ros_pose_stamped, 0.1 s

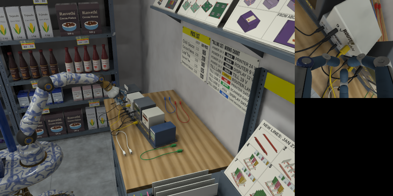R 698 76 1000, 59 -3 -81, 36 -89 30, 19, tips 0 -18 133, 15 9 133, -16 9 132. Base. Camera 236 -1327 1790, 37 80 -46, 90 -43 -2
pose: {position: {x: 0.6981, y: 0.0759, z: 1.0002}, orientation: {x: 0.925, y: 0.222, z: 0.296, w: 0.090}}
gripper: {position: 0.0195}
thumb: {thumb_x: 0.0000, thumb_y: -0.0178, thumb_z: 0.1326}
index: {index_x: 0.0149, index_y: 0.0085, index_z: 0.1327}
middle: {middle_x: -0.0157, middle_y: 0.0093, middle_z: 0.1325}
base: {forward: 0.0000, left: 0.0000, turn_left: 0.000}

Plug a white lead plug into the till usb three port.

pose: {position: {x: 0.6983, y: 0.0770, z: 1.0219}, orientation: {x: 0.925, y: 0.222, z: 0.296, w: 0.090}}
gripper: {position: 0.0197}
thumb: {thumb_x: 0.0000, thumb_y: -0.0177, thumb_z: 0.1326}
index: {index_x: 0.0151, index_y: 0.0087, index_z: 0.1329}
middle: {middle_x: -0.0156, middle_y: 0.0093, middle_z: 0.1325}
